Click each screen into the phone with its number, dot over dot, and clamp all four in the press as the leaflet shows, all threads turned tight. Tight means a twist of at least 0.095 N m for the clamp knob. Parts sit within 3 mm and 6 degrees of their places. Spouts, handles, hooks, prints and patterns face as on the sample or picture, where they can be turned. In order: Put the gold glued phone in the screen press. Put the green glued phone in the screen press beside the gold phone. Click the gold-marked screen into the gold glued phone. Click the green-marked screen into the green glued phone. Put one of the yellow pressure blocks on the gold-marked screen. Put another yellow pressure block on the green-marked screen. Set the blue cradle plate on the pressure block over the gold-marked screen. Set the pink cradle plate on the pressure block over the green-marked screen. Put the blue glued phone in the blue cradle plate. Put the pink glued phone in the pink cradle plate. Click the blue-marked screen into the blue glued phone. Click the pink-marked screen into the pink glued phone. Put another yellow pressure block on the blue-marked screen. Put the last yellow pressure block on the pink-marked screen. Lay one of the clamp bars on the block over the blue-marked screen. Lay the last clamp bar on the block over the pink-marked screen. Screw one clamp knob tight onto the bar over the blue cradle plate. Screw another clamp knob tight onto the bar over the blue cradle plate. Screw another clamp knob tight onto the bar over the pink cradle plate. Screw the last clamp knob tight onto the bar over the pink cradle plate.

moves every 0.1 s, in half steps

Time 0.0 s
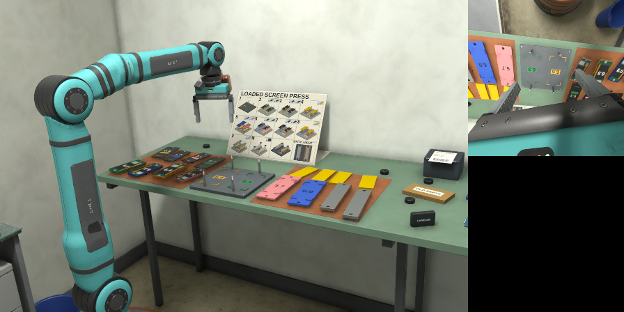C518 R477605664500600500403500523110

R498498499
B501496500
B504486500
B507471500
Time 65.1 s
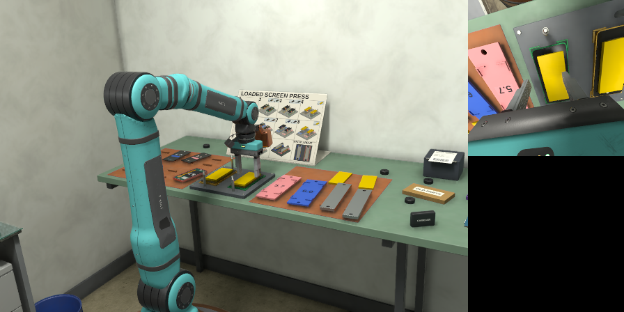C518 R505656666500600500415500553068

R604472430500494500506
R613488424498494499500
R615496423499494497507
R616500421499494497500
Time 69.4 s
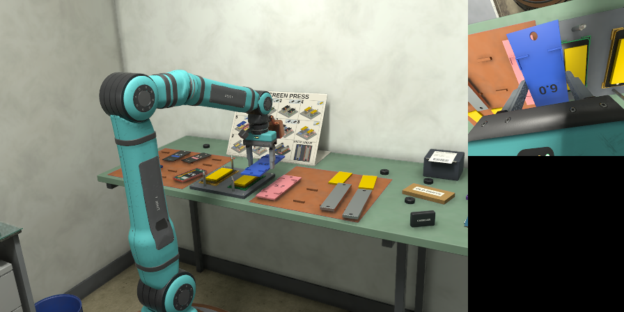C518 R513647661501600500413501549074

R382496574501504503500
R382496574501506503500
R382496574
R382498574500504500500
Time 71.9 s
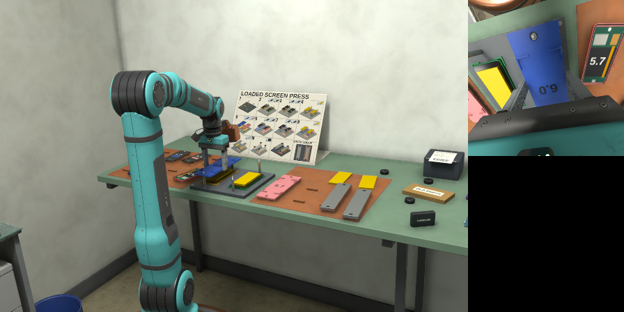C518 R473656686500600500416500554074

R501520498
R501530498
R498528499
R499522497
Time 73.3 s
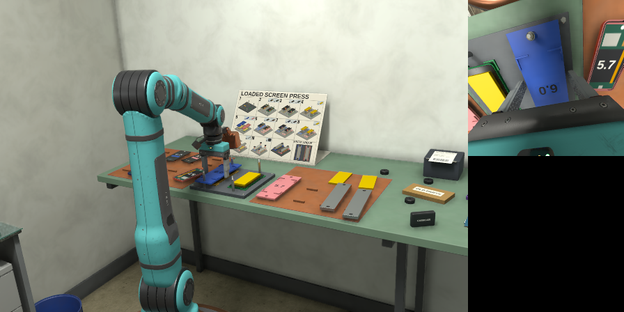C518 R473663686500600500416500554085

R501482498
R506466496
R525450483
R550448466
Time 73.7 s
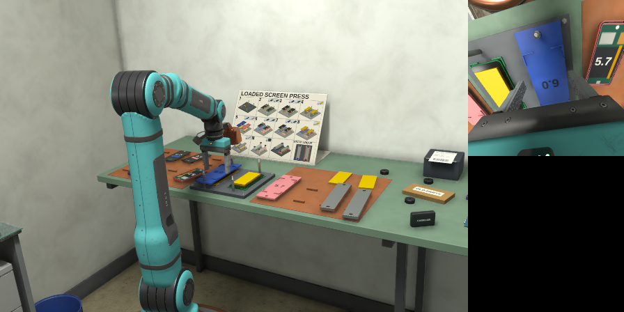C518 R475657684500600500416500554085

R576462450
R594482441
R604496436
R607500433
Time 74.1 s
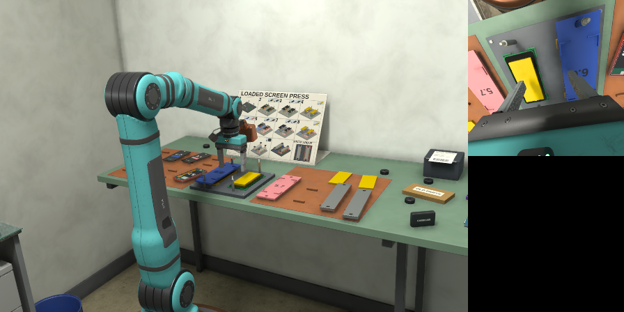C518 R491654675499600500416499554085

R608498431
R607498433
R607500433
R606500433
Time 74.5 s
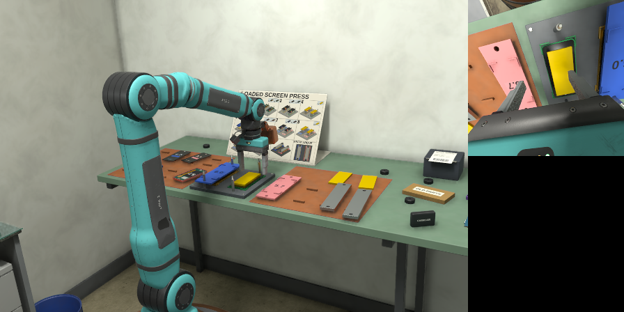C518 R510654663499600501416499554085

R600500435499500497500
R592500441
R572504455
R551506469
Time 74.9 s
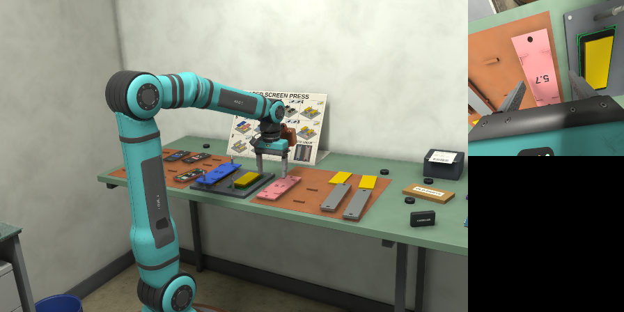C518 R525654654499600500416499554085

R527506484
hold
hold
hold
R499510497
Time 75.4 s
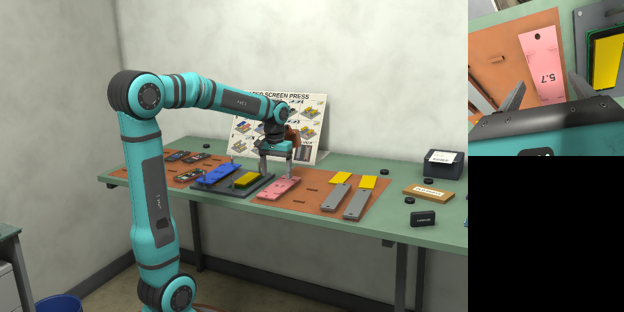C518 R528655653500600500416500554085

R499522497
R498534499
R498538499
R498536499
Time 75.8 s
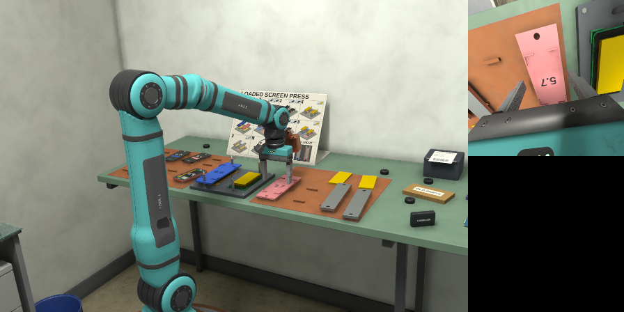C518 R528660653500600500416500554085

R497532497
R498526499
R498524499
R498516499
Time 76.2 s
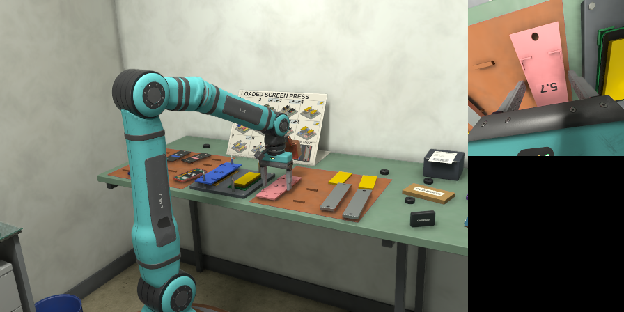C518 R528666652500600500416500554085

hold
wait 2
R498498499500500500481
hold
hold
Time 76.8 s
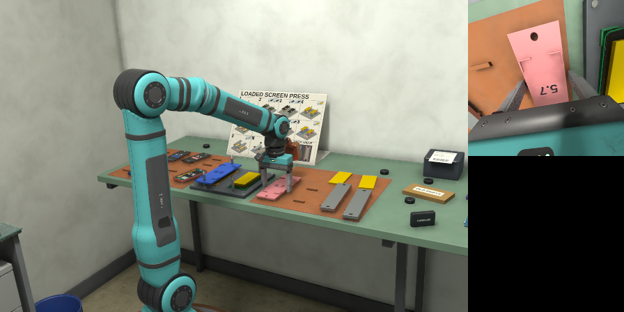C518 R528667653500600500416500554085

hold
hold
hold
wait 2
R498480499500500500490
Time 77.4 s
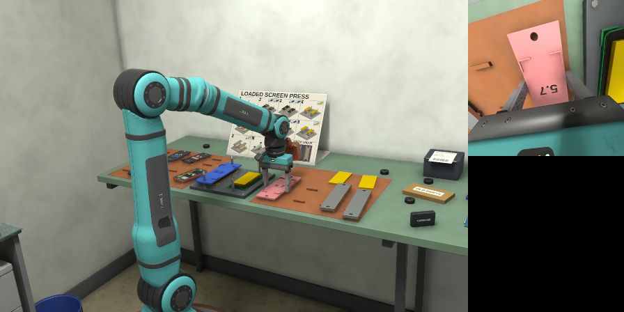C518 R528667653500600500416500554074

R496462499
R490434505
R477418511
R454412524
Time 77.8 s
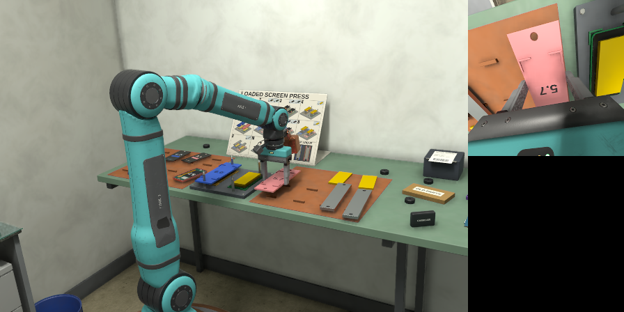C518 R526658653500600500416500554074

R431422535
R412446548
R401468555
R401486555
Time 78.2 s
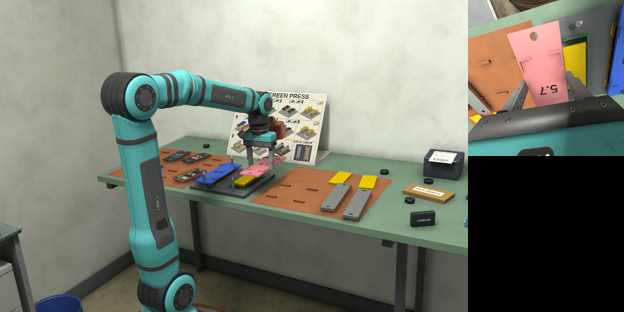C518 R513648661500600500416501554074

R408498551
R433510536502498501500
R456518523
R480516510
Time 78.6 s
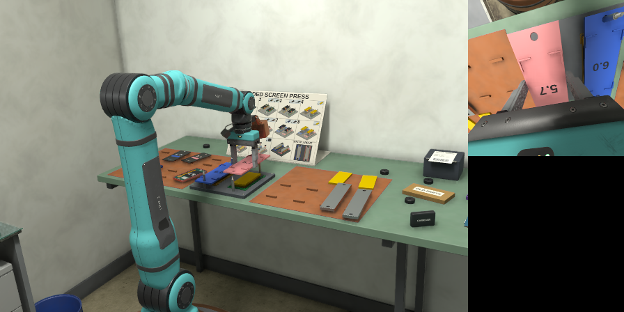C518 R500649668500600500415500553074

hold
hold
hold
R499508497
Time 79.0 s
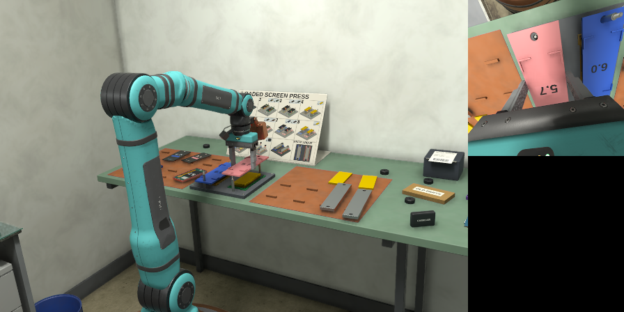C518 R499650669500600500415500553074

R499518497500502500500
R498522499
R498516499
R498510499
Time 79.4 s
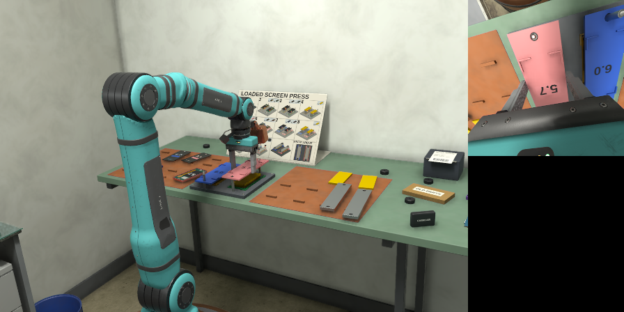C518 R499654669500600500416500554074

R499506497
R499504497
R501504498
hold
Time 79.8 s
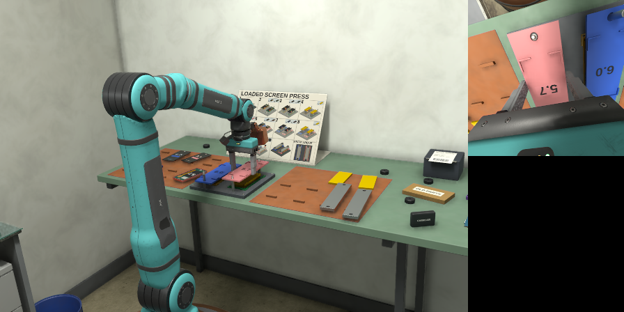C518 R499655669500600500416500554074

hold
hold
R498508499
R498520499
R498530499
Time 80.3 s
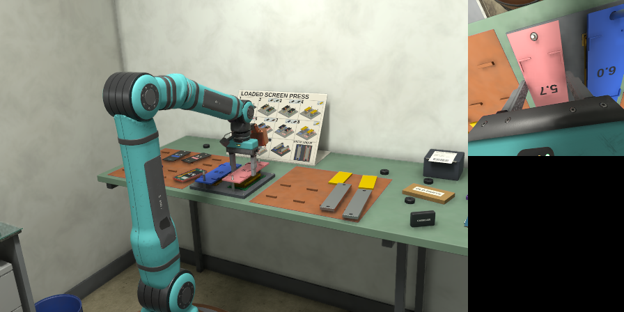C518 R499657669500600500416500554074

R499528497
R499522497
R499516497
hold
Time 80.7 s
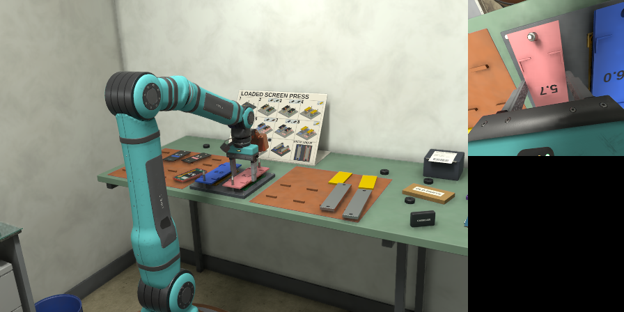C518 R499662669500600500416500554074

hold
hold
hold
R498500499500500500511
hold
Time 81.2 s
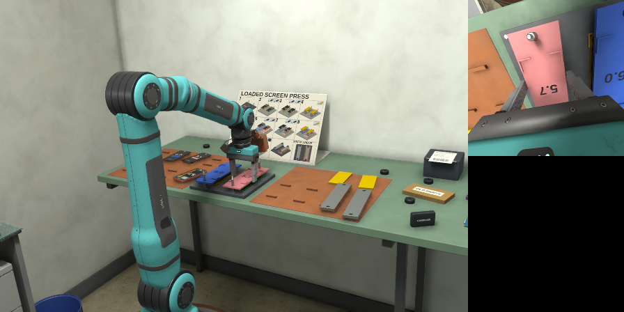C518 R499663669500600500416500554085

hold
hold
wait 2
R498480499500498500500
R496462501500494500500
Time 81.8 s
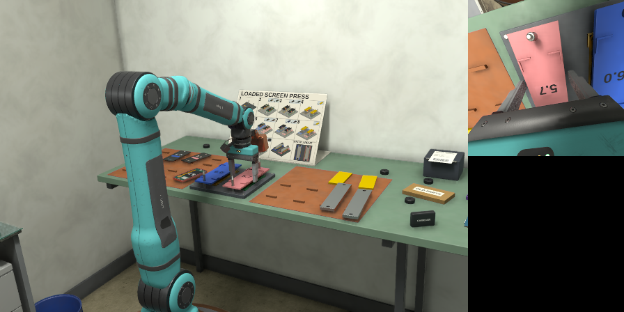C518 R499661669500600500415500553085

R480448508501484498500
R464450517500472500494
R454466524500462500500
R450482529500458500500
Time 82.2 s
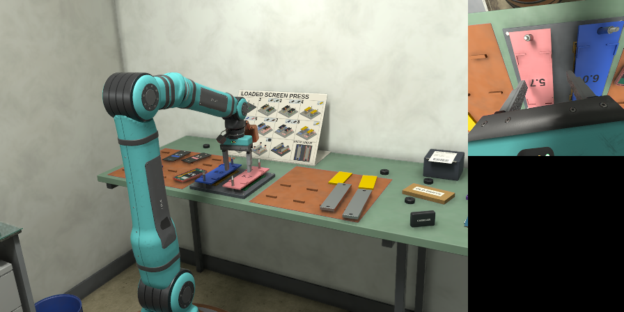C518 R493654672500600500407500538079

R448494529500456500500
R446498528502456501500
R446498528502456501500
R446498528502456501500
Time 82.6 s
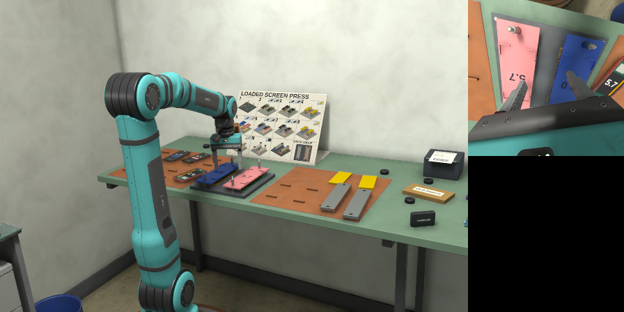C518 R484654678501600500401501512079

R445498530499456502500
R447498531499456502500
R448498529499456502500
R448498529500456500500
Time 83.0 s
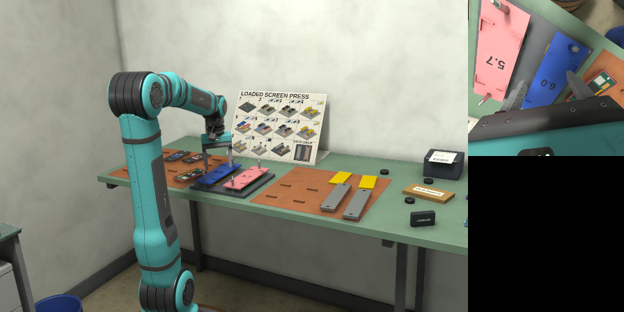C518 R475654683500600500401500484079

R446498528502456501500
R446498528502456501500
R448498529502456501500
R448498529500456500500
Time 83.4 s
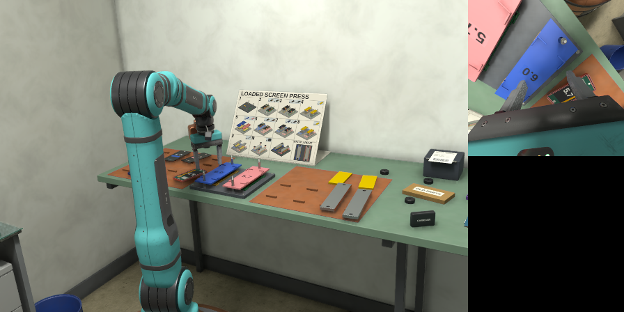C518 R465654688501600500409501458079

R448498529499456502500
R446498528499456502500
R446496528499456502500
R448496529500456500500
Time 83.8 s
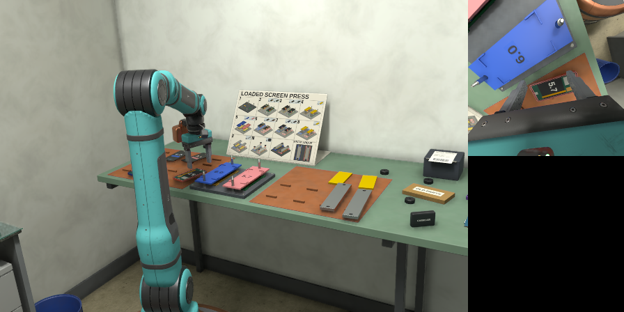C518 R456654694500600500424500435079

R447498531500456500500
R448500529500456500500
R448500529502456501500
R446498528501456503500
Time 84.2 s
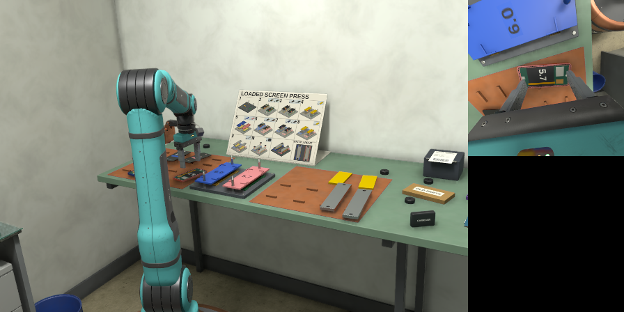C518 R447654699501600500444500417079

R448496529501456503500
R448498529499456502500
R448498529500456500500
R446498528500456500500
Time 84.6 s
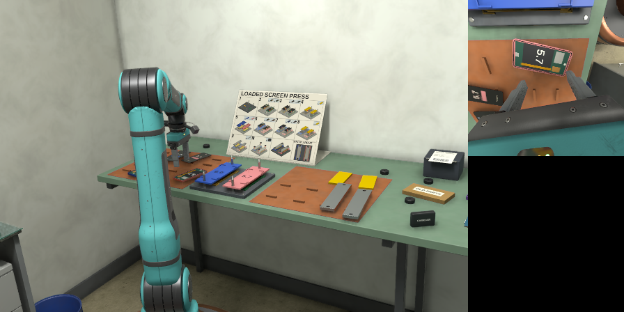C518 R437654704500600500469500405079

R448496529500456500500
R448498529500456500500
R448498529500456500500
R448498529500456500500
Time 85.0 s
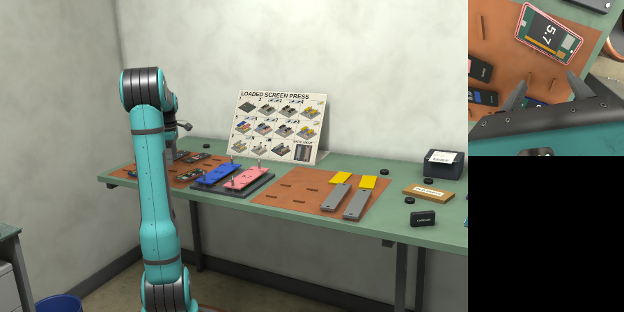C518 R428654710501600500496500400079

R448498529499456502500
R448498529499456502500
R448498529501456503500
R448498529502456501500
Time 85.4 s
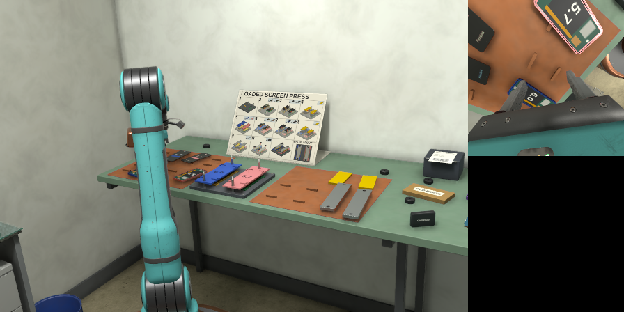C518 R419654715500600500523500403079

R448498529500456500500
R448496529500456500500
R449498527500454500500
R448498529500454500500
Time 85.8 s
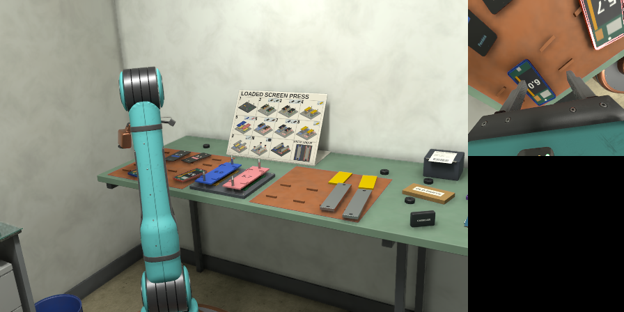C518 R409654720501600500549500413079

R448498529500456500500
R450498527499458502500
R456502525499462502500
R464504519499468502500
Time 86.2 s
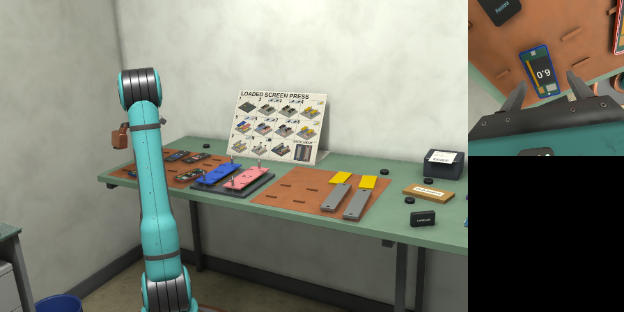C518 R401654725500600500569500428079

R476504513502480501500
R490500505502490501500
hold
hold
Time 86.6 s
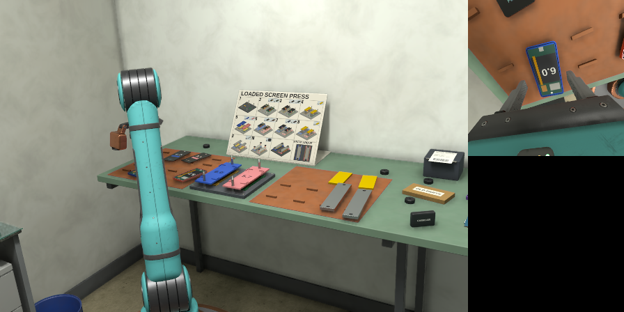C518 R398655727500600500574500433079

hold
hold
hold
R503498497
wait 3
R499508496
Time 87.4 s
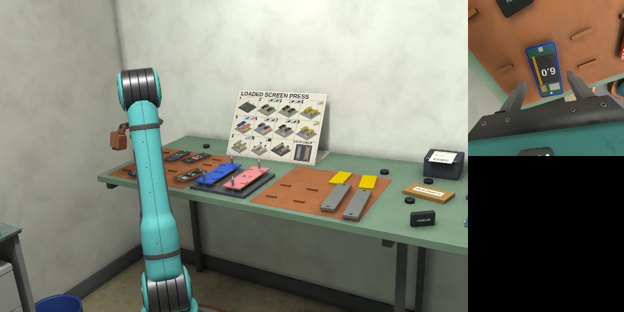C518 R399655727500600500574500432079

R498520493
R495532490
R494536492
R496536492
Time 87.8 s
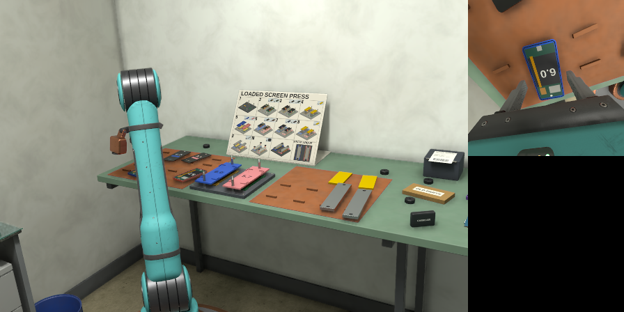C518 R398660726500600500574500432079

R498532495
R499526496
R501522498
hold
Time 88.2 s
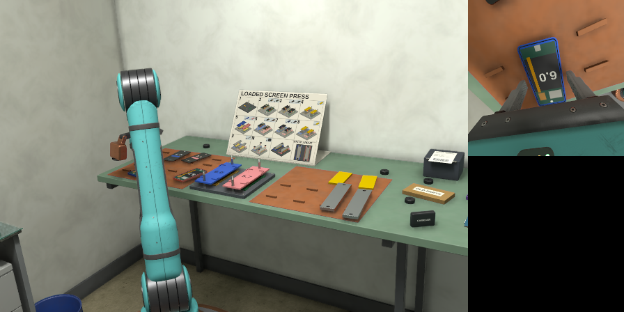C518 R397665725500600500574500432079

R501506498
hold
hold
hold
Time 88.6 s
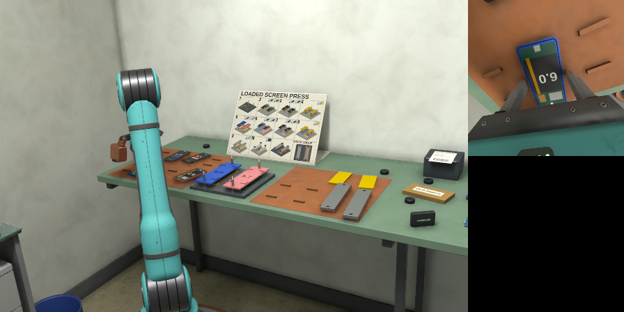C518 R397667725500600500574500432079

R503496499500500500483
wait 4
R501496498500500500495
hold
hold
R508486494500508500500
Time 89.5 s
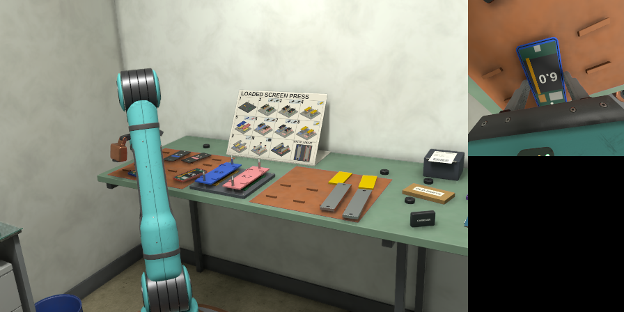C518 R397666725500600500574500432067

R516474491500518500500
R529468484500530500500
R536470481500538500500
R543478479500542500500
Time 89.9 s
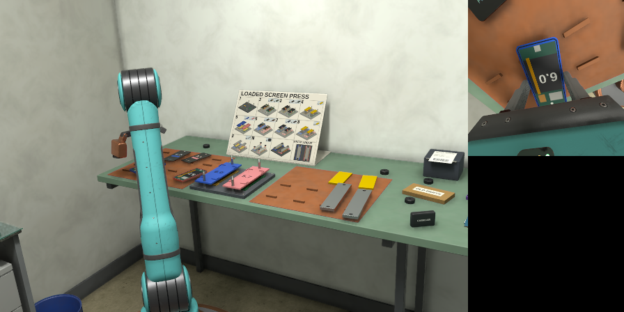C518 R401662723500600500563500422067

R543482481500544500500
R543484481500544500500
R543486481500546500500
R543488479500546500500
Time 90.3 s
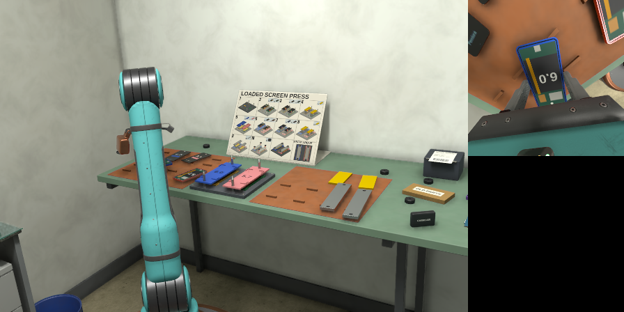C518 R409660720500600500539500408067

R543490479500546500500
R543490479501544498500
R543488479503544499500
R541490478503544499500
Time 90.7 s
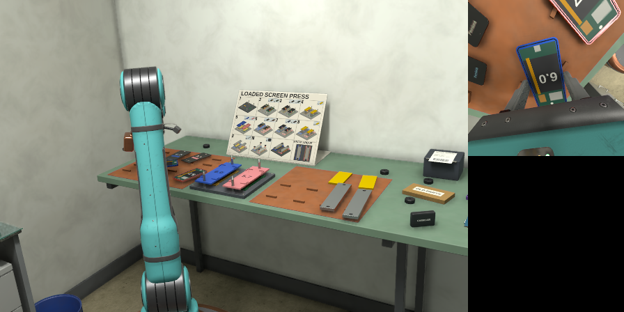C518 R416659717500600500512500401067

R543492479500546500500
R543492479500546500500
R543492479500546500500
R543490479500546500500
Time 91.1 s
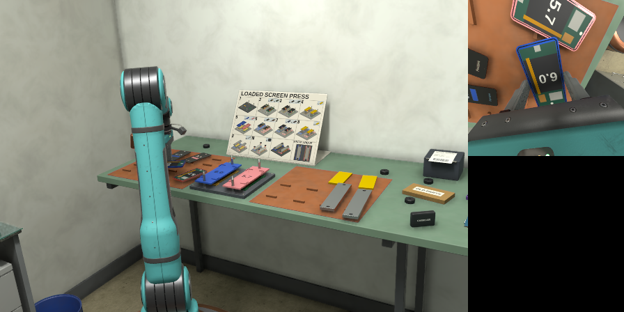C518 R424658713500600500484500401067

R541492478500544500500
R541492478500544500500
R543494479500544500500
R543492479501546498500
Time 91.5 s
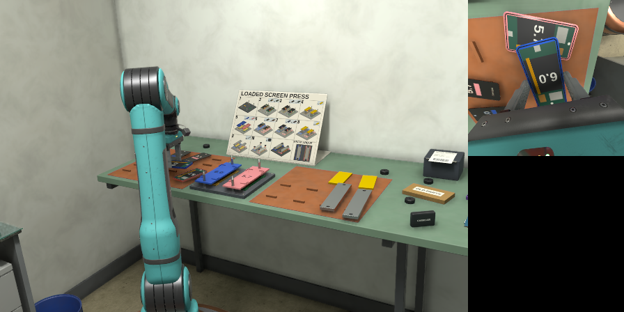C518 R431657710500600500458500409067

R543492479501546498500
R541492478501546498500
R541492478500546500500
R543494479500546500500
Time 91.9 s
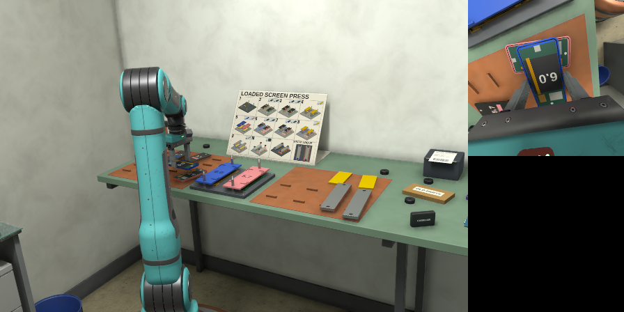C518 R438656706500600500434500425067

R543492479500544500500
R543492479500544500500
R541492480500544500500
R541494480501546498500
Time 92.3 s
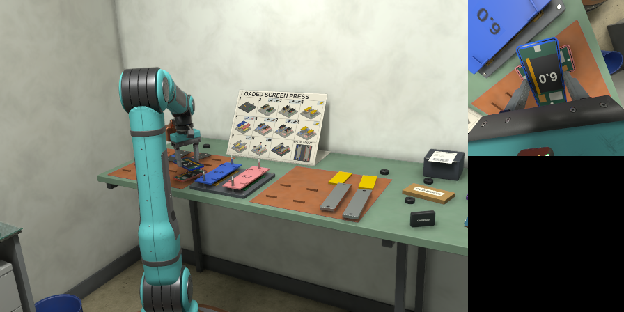C518 R446655703500600500416500446067

R541494480501546498500
R541494478501546498500
R543492479500544500500
R541494478500544500500
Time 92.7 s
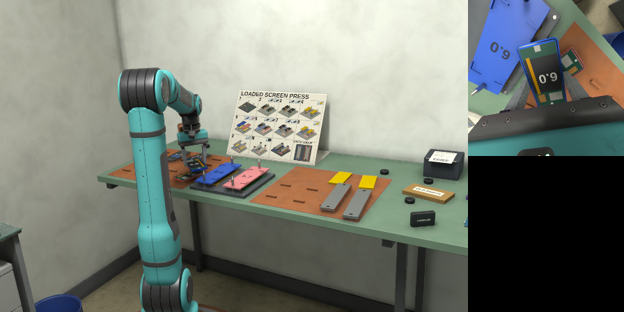C518 R453655700500600500404500472067

R543494479500544500500
R541496478501546498500
R541494478501546498500
R541494480501546498500
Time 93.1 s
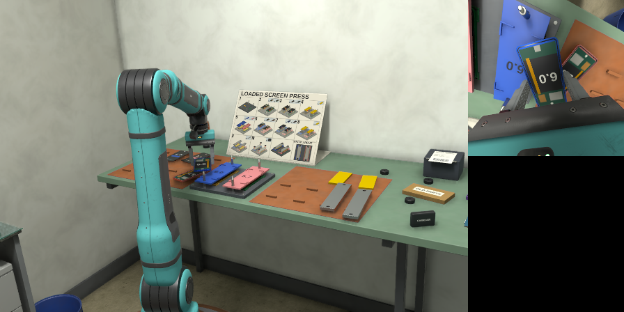C518 R461655696500600500400500500067

R541494480500544500500
R543496481500544500500
R541498478500544500500
R541500478500546500500
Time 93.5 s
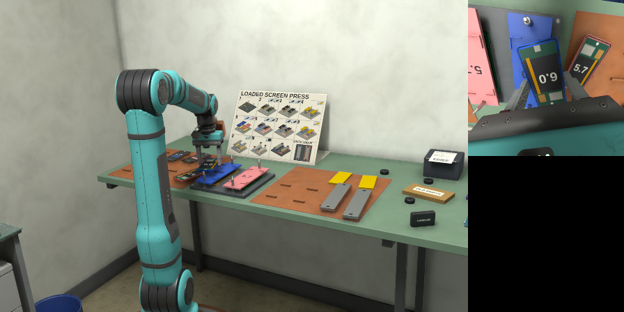C518 R468654693500600500404500527067

R539502479501544498500
R536508483501540498500
R529512484501532498500
R518510489500520500500
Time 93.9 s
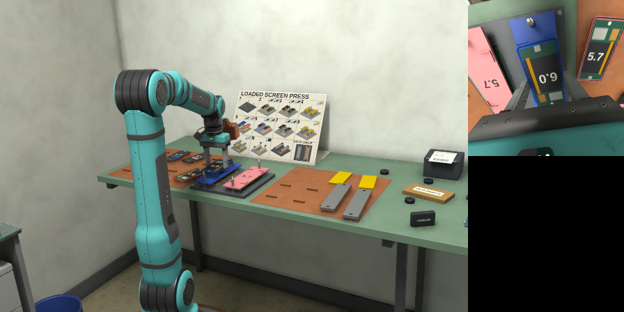C518 R474656690500600500414500550067

hold
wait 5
R498498499
hold
hold
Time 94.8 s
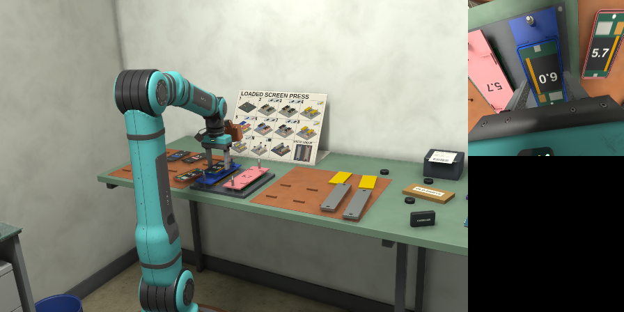C518 R475657690500600500415500553067

R498496499
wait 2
R499506497
R499514497
R499520497
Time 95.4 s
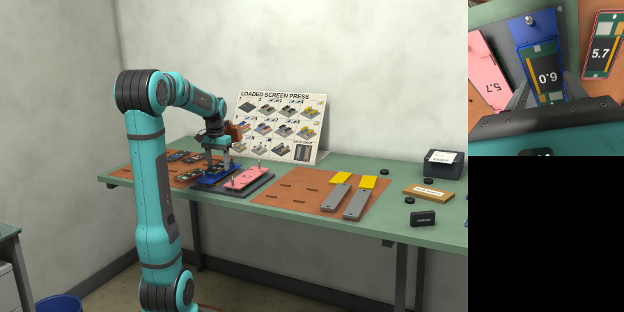C518 R475658690500600500415500553067

R501516498
R501510498
hold
hold
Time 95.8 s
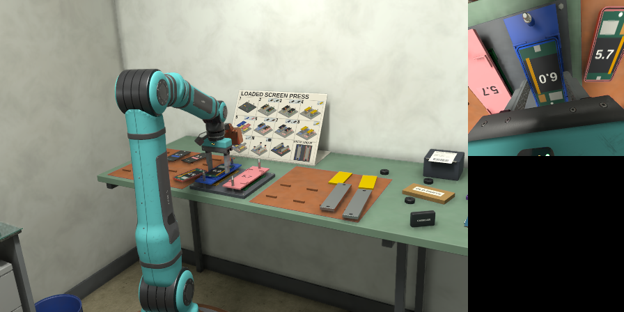C518 R475660690500600500415500553067

R498498499500500500511
hold
hold
R501498498
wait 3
